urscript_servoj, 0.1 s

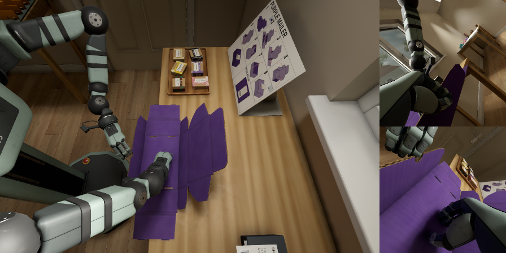R joints 110 14 25 89 -9 -17 -79, 512 -57 795, 0 -1 -100, 24 97 0, 32, tips 13 18 104, 17 64 105, 4 61 105, -10 61 102. L joints 91 34 32 127 -44 24 -115, 376 -18 834, 27 -50 -82, -41 71 -57, 0, tips 12 -35 104, 18 -43 106, 3 -41 105, -10 -42 102. Torso joints 686. Base. Camera 599 -265 1476, 3 48 -88, 100 -7 0
servoj([1.9256, 0.2463, 0.4302, 1.5569, -0.1523, -0.2965, -1.3739]) # right
rq_move(155) # right
set_thumb([0.013, 0.018, 0.104]) # right
set_index([0.017, 0.064, 0.105]) # right
set_middle([0.004, 0.061, 0.105]) # right
set_ring([-0.010, 0.061, 0.102]) # right
servoj([1.5812, 0.5882, 0.5609, 2.2220, -0.7612, 0.4185, -2.0098]) # left
rq_move(255) # left
set_thumb([0.012, -0.035, 0.104]) # left
set_index([0.018, -0.043, 0.106]) # left
set_middle([0.003, -0.041, 0.105]) # left
set_ring([-0.010, -0.042, 0.102]) # left
set_torso([0.686])
set_base([0.000, 0.000, 0.0000])

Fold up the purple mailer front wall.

servoj([1.8935, 0.2335, 0.4247, 1.5365, -0.1454, -0.2921, -1.3755]) # right
rq_move(153) # right
set_thumb([0.013, 0.021, 0.104]) # right
set_index([0.017, 0.067, 0.106]) # right
set_middle([0.004, 0.061, 0.106]) # right
servoj([1.6609, 0.6673, 0.5157, 2.2690, -0.7405, 0.3586, -1.9898]) # left
rq_move(253) # left
set_thumb([0.013, -0.038, 0.103]) # left
set_index([0.017, -0.039, 0.104]) # left
set_middle([0.003, -0.040, 0.104]) # left
set_torso([0.685])
